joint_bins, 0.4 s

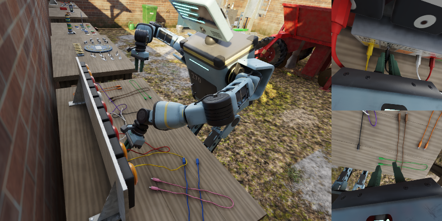R joints 150 73 -114 130 -79 88 -149, 379 -324 227, 8 2 -100, 41 -91 2, 32. L joints 117 28 -119 88 -124 50 -100, 644 162 42, 54 -1 -84, -1 -100 0, 12. Torso joints 425. Base. Camera 791 727 686, -44 -70 -57, -88 47 9

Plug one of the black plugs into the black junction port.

128 128 128 128 128 128 128 74 127 126 129 120 132 125 122 0 128 128 128 128
